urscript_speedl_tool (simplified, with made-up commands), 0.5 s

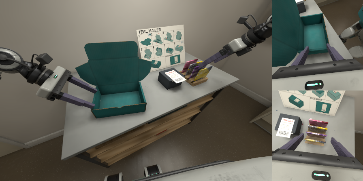R 435 274 496, -22 86 45, 90 0 44, 124. L -202 324 269, 64 76 11, 17 0 -99, 80. Base. Head -10 46. Camera 419, 0 72 70, 100 0 0

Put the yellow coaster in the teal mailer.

right: speedl(in_tool([-0.037, -0.018, 0.004, -0.02, -0.01, 0.05]), a=5)
right: rq_move(8)
left: speedl(in_tool([0.000, 0.000, 0.000, 0.00, 0.00, 0.00]), a=5)
left: rq_move(96)
set_base([0.000, 0.000, 0.000])
set_head([0.00, 0.00])
